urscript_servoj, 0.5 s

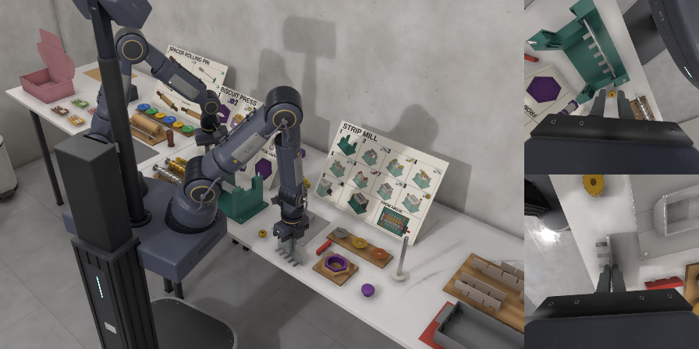R joints 55 25 -4 131 -53 11 -77, 200 -425 30, 0 0 -100, 93 -36 0, 4. L joints -58 40 -20 110 -4 46 90, 335 -38 177, 0 1 -100, -70 71 0, 21. Torso joints 560. Base. Camera -879 -945 1148, 71 41 -57, 50 -87 0
servoj([0.9633, 0.4316, -0.0707, 2.2934, -0.9178, 0.1894, -1.3393]) # right
rq_move(246) # right
servoj([-1.0203, 0.6920, -0.3412, 1.9187, -0.0737, 0.7989, 1.5645]) # left
rq_move(206) # left
set_torso([0.560])
set_base([0.000, 0.000, 0.0000])

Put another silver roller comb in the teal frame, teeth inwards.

servoj([0.9650, 0.4316, -0.0699, 2.2929, -0.9173, 0.1898, -1.3406]) # right
rq_move(255) # right
servoj([-0.6601, 0.5980, -0.1852, 1.9664, -0.2876, 0.7754, 0.7260]) # left
